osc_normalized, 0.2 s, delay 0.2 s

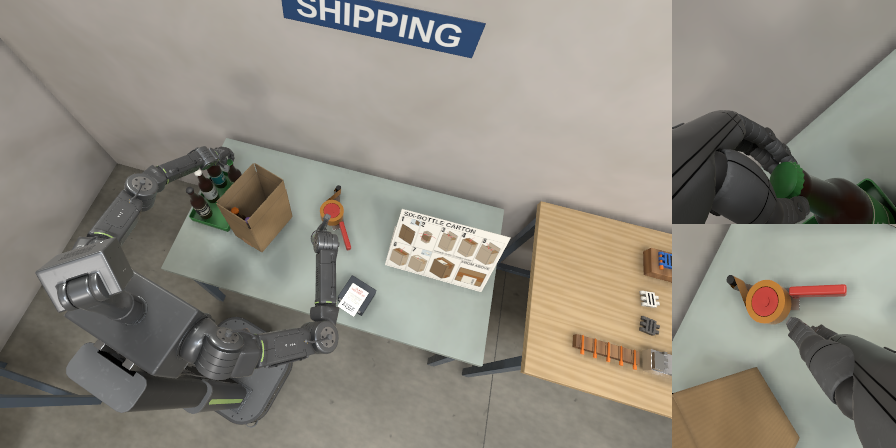R 578 -124 1060, 15 93 -35, 38 -38 -84, 25, tips 46 87 63, 22 120 81, 4 129 86, -15 122 82, -34 103 72. L 693 335 965, 0 0 -100, -98 -22 -1, 21, tips 13 -23 104, 20 -58 105, 5 -57 105, -8 -34 49, -18 -34 44. Base. Camera 126 -495 2370, 35 19 -91, 49 -87 0

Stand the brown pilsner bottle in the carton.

[0.002, 0.001, -0.001, 0.000, 0.000, 0.000, 0.38, 0.000, 0.000, 0.000, 0.000, 0.000, 0.000, 0.000, 0.000, 0.000, 0.000, 0.000, 0.000, 0.000, 0.000, 0.000, 0.003, 0.003, 0.141, 0.000, 0.000, 0.000, 0.83, 0.000, 0.000, 0.000, 0.000, 0.000, 0.000, 0.000, 0.000, 0.000, 0.000, 0.000, 0.000, 0.000, 0.000, 0.000, 0.000, 0.000, 0.000]
